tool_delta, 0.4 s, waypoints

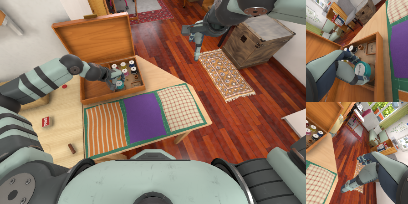R 145 298 371, 0 100 0, 0 0 100, 81, tips 13 -10 103, 18 89 104, 3 90 105, -11 90 102. L -181 549 405, 0 100 -1, -48 -1 -88, 43, tips 14 -6 104, 20 -62 105, 5 -63 105, -9 -36 47. Base. Head 0 62. Camera 1365, 0 89 47, 100 0 0

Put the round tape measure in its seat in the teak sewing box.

R500500500500500500500 L500500517500500500485t501482498i499510498m500507498r500500500 B500500500
